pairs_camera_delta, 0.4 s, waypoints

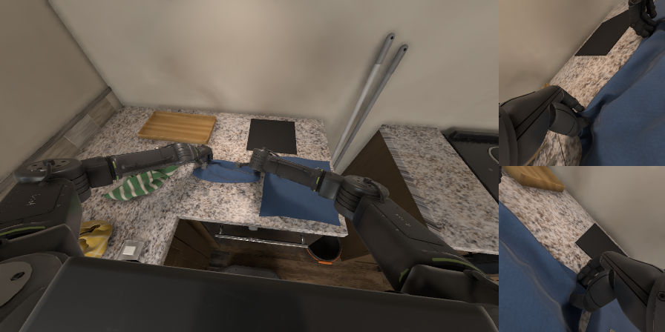R 31 1 757, 0 57 82, 7 -82 57, 25, tips 13 22 104, 17 60 105, 3 58 105, -11 59 103, -24 61 92. L -186 -22 772, 3 52 86, -36 80 -47, 0, tips 14 -39 102, 17 -49 107, 2 -41 103, -10 -38 102, -23 -41 92. Base. Head 6 54. Camera 1542, 0 -58 -81

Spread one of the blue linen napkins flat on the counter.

R: position x=+1 y=+2 z=+3 grip=-25 thumb thumb_x=+4 thumb_y=+34 thumb_z=-15 index index_x=-1 index_y=-20 index_z=-6 middle middle_x=+0 middle_y=-10 middle_z=-3 ring ring_x=+0 ring_y=-4 ring_z=+0 little little_x=+1 little_y=-5 little_z=+0 | L: position x=+0 y=+1 z=+2 rotation rx=-0.1 ry=-0.1 rz=+0.0 thumb thumb_x=+3 thumb_y=-26 thumb_z=-16 index index_x=+0 index_y=+24 index_z=-11 middle middle_x=+2 middle_y=+6 middle_z=-3 ring ring_x=+0 ring_y=+0 ring_z=+0 little little_x=+0 little_y=+0 little_z=+0 | base forward=+0 left=+0 turn_left=+0.0
